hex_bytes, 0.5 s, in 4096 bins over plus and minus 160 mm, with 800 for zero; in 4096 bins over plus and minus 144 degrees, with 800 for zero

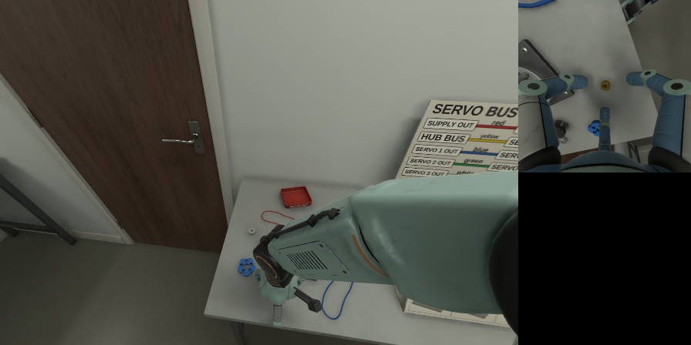R 52 605 187, 6 100 2, -91 6 -40, 65, tips 0 -35 137, 37 21 139, -39 23 141. Base. Camera 625, 0 66 75, 100 0 0

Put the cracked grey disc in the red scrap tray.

6E55DA5A77F57F96C89E18008008007B47D37D58777BA7D3800800800
